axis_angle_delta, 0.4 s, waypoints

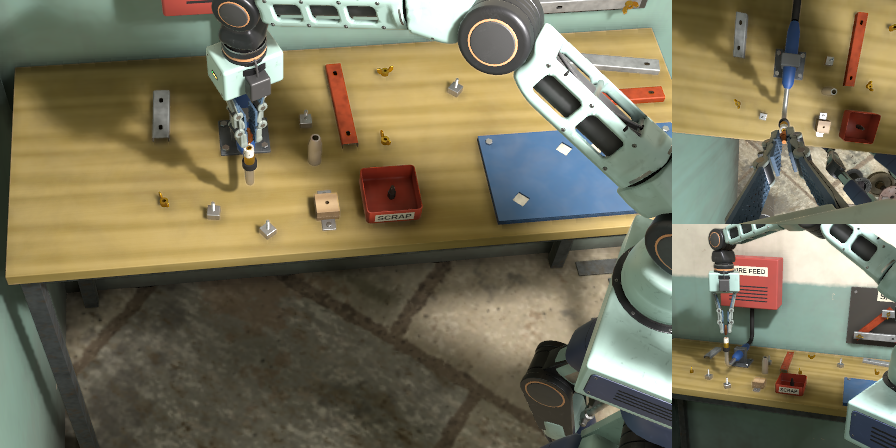R 686 -31 994, -1 0 -100, -62 -79 0, 10. Camera 192 936 2342, 19 -53 -83, -92 -39 4

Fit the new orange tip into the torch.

position: 0.0 0.0 -1.0; gripper: 0.0
